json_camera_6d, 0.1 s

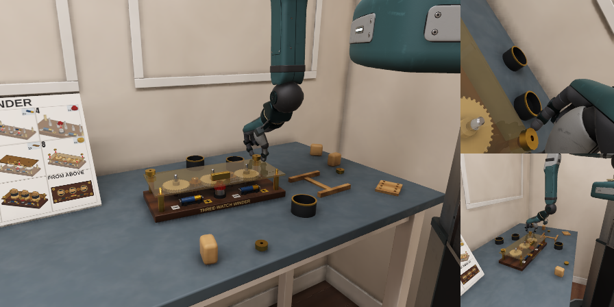R 77 4 972, 10 85 52, -59 -37 72, 19, tips 9 23 124, 15 69 126, 7 45 63. Base. Camera 385, 1 -95 -31
{"arm": {"position": [0.077, 0.004, 0.972], "rotation": [-0.801, 0.383, -0.461, -0.590, -0.370, 0.718], "gripper": 0.019, "thumb": [0.009, 0.023, 0.124], "index": [0.015, 0.069, 0.126], "middle": [0.007, 0.045, 0.063]}, "base": [0.000, 0.000, 0.000]}

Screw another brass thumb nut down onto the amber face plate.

{"arm": {"position": [0.076, 0.006, 0.972], "rotation": [-0.711, 0.493, -0.501, -0.684, -0.317, 0.657], "gripper": 0.021, "thumb": [0.011, 0.021, 0.124], "index": [0.015, 0.069, 0.126], "middle": [0.007, 0.045, 0.062]}, "base": [0.000, 0.000, 0.000]}
